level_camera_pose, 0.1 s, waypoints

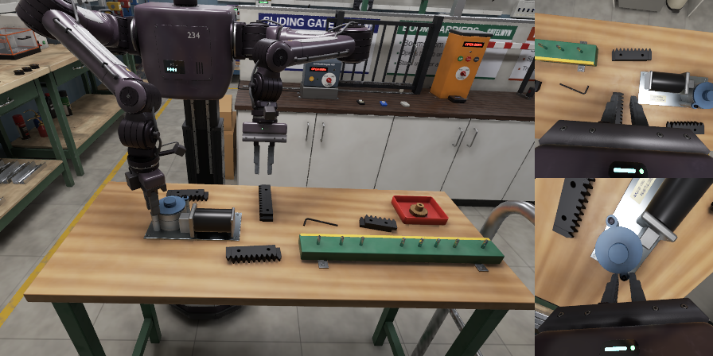R -271 506 631, 0 100 0, 64 0 -77, 19. L 9 419 696, 1 93 -37, -100 0 -2, 22. Base. Camera 587, 2 54 84, 100 -5 0
R432626408500600500564500423019 L502605424501593463400500498022 B500500500

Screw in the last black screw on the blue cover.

R432626408500600500582500443000 L502604424 B499500500
